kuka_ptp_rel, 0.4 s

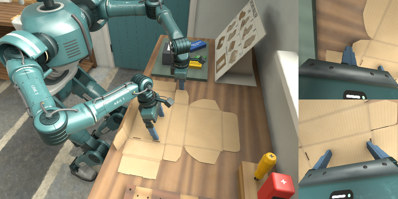R joints 78 39 -86 101 67 -79 56, 513 -145 767, 27 3 -96, 12 -99 0, 109. L joints 93 18 -101 74 -89 80 -117, 551 78 793, 8 3 -100, 13 -99 -2, 0. Torso joints 255. Base. Camera 688 -669 1430, -27 67 -69, 94 34 -4

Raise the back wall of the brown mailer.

R: PTP_REL {A1 0.04, A2 -0.03, A3 0.00, A4 0.05, A5 -0.01, A6 -0.08, A7 0.07}
R: GRIP(109.6)
L: PTP_REL {A1 0.82, A2 -5.84, A3 2.20, A4 -5.51, A5 1.59, A6 1.01, A7 0.47}
